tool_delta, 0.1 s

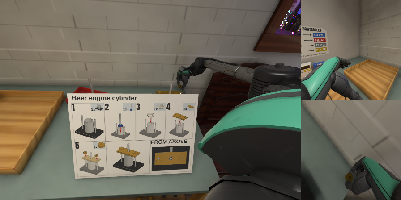R 210 483 697, 1 100 0, -39 1 92, 11, tips 15 28 124, 15 65 125, 7 43 64, -10 41 57, -21 40 52. L -479 351 85, -9 67 73, 87 41 -27, 96, tips 15 12 123, 21 -106 124, 4 -106 125, -13 -107 122, -28 -104 102. Base. Head -41 37. Camera 555, 4 66 75, 100 -6 0

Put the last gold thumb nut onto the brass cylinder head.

R515478455500501494489t501511497i501489497m500501498r500501499l500501499 L500500500 B500500500
